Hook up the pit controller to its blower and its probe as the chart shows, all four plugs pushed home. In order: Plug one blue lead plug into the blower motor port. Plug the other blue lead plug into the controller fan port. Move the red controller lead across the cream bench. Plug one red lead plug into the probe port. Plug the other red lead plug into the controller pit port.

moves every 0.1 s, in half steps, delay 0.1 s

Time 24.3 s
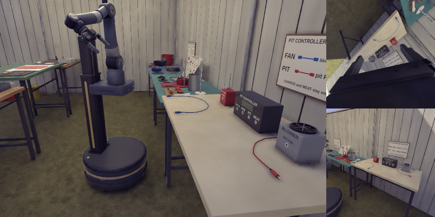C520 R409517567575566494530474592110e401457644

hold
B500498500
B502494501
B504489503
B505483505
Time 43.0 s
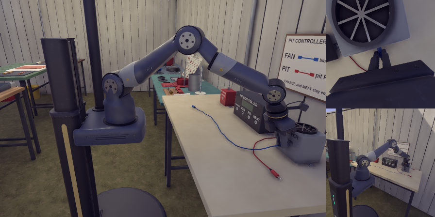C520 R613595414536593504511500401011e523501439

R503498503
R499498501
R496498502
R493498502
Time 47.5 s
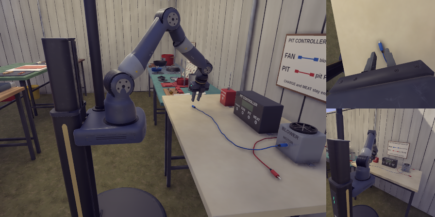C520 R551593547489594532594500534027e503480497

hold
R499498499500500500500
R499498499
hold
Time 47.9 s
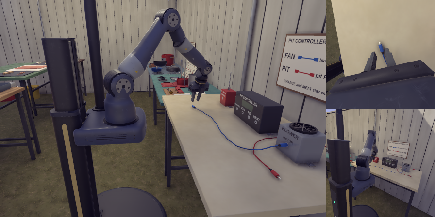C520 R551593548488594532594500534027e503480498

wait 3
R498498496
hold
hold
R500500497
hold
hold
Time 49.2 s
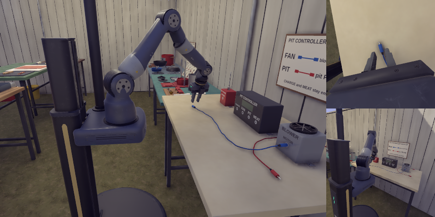C520 R551596548488594532594500535027e504482499

R496540504
R497530503
R497518503
R497510500
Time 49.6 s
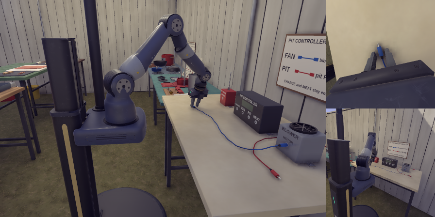C520 R551604550488594532594500535027e508486502

R499504499
hold
R497502497500500500473
hold
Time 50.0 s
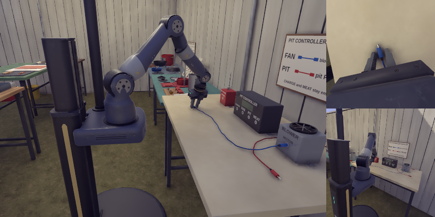C520 R550605550488594532594500535027e508487502

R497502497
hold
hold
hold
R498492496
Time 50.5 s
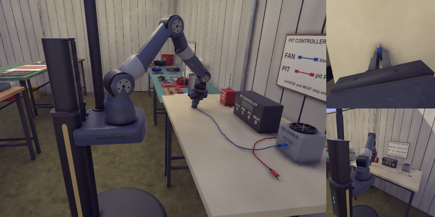C520 R551605550488594532594500535012e508487502

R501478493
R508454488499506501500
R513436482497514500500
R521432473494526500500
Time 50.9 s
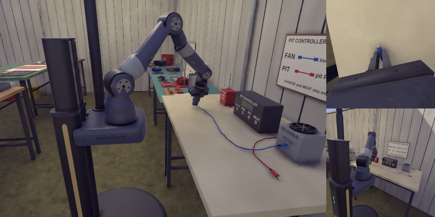C520 R552598549489594532595501531012e506484500

R528440466490538502500
R536448457489552501500
R541456451487562499500
R546468442489570498500
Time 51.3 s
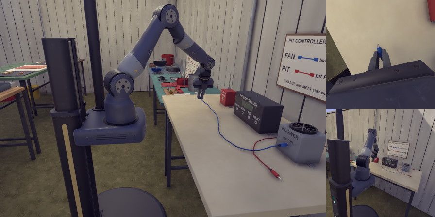C520 R559586541498596527600502499012e501477494

R550478438491572498500
R553490435494570497500
R554498433496572496500
R557504433498574493500
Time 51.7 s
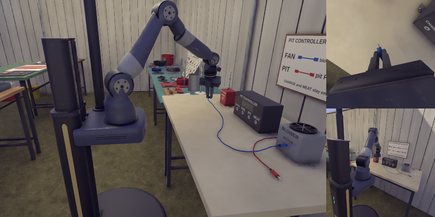C520 R570582527512598519585500447012e500475489

R557506433501572490500
R557512433505570488500
R557520436506570487500
R556528443508562488500
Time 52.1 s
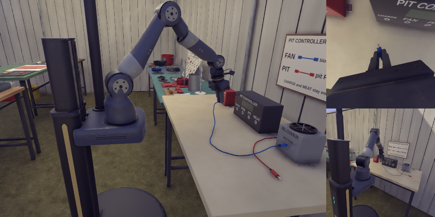C520 R583585512526596510545497411012e503476485

R553534453506550490500
R542534465507534493500
R531534477505522494500
R518524486
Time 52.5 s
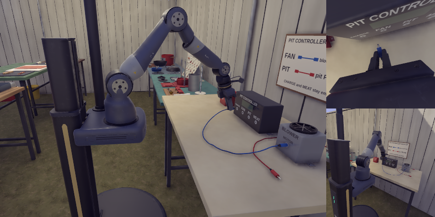C520 R593592503535594505513500401012e510481484

R509514492
R503506497
hold
hold
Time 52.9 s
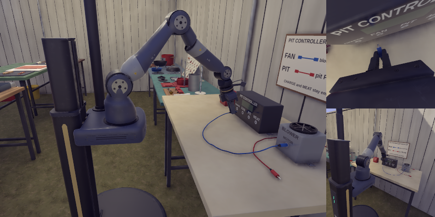C520 R596596502536593504511500401012e513484483

hold
R499498499
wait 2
R505498491
R513496485
R519498485
R518498489
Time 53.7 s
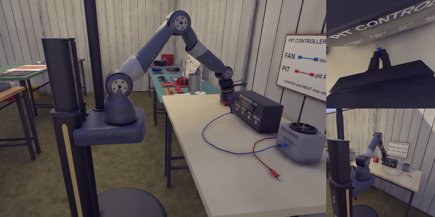C520 R597595500536593504511500401012e514484483

R515498495
R514496499
R510498501
R510498501
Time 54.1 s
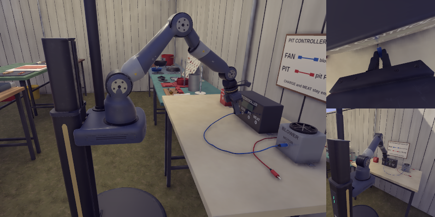C520 R601595499536593504511500401012e516486482

R513498501
R516496501
R517496502
R521496503
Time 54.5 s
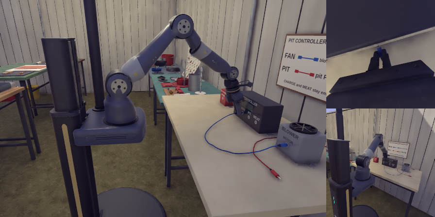C520 R603595499534594504511500401012e517488482

R524496503
R520498502
hold
hold
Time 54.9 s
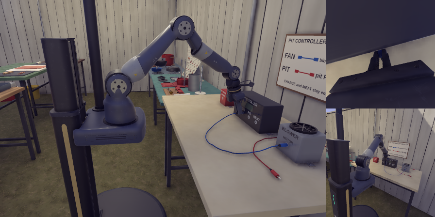C520 R604595499533594504511500401012e518489482

R511498502
R504498501
R499498499
R496498499
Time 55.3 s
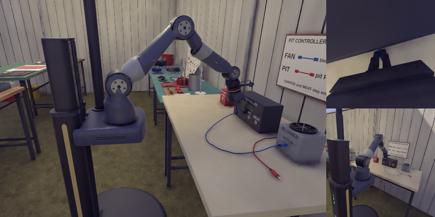C520 R604595499534594504511500401012e518489482

R496496499
R496496499
hold
hold
R496496499500502500515
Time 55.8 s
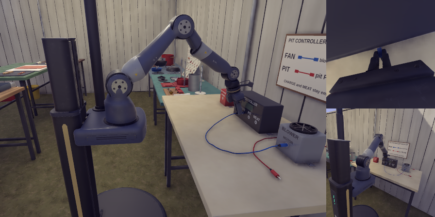C520 R604596499536593504511500401012e517488482

hold
hold
hold
hold
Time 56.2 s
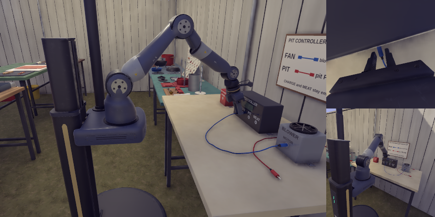C520 R603595499536593504510500401027e517488482

hold
R491490498
R486480495
R482470484
R480466469500498500500
